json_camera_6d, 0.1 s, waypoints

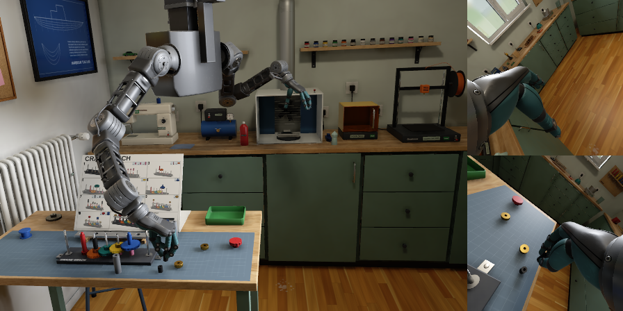R -207 292 1128, 4 96 27, 100 -2 -9, 5, tips 15 37 123, 24 58 125, 6 57 124, -10 42 57. L 318 -247 1907, 4 96 28, -81 -13 57, 96, tips 15 12 123, 21 -106 124, 4 -106 125, -13 -107 122. Base. Camera 660, -5 -96 -28
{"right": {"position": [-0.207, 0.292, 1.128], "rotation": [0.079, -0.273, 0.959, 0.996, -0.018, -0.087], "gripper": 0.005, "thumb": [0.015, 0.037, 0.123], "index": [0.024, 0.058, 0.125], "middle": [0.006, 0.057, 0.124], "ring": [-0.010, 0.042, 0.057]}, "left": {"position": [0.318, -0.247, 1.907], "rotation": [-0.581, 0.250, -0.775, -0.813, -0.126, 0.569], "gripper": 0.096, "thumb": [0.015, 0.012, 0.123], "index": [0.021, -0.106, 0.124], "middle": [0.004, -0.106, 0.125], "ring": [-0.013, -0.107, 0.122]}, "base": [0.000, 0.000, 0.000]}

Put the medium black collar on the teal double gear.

{"right": {"position": [-0.227, 0.280, 1.137], "rotation": [-0.017, -0.281, 0.960, 0.999, -0.041, 0.005], "gripper": 0.000, "thumb": [0.016, 0.051, 0.118], "index": [0.023, 0.050, 0.123], "middle": [0.005, 0.050, 0.121], "ring": [-0.010, 0.042, 0.056]}, "left": {"position": [0.318, -0.247, 1.907], "rotation": [-0.581, 0.251, -0.775, -0.813, -0.126, 0.569], "gripper": 0.096, "thumb": [0.015, 0.012, 0.123], "index": [0.021, -0.106, 0.124], "middle": [0.004, -0.106, 0.125], "ring": [-0.013, -0.107, 0.122]}, "base": [-0.001, 0.000, 0.000]}
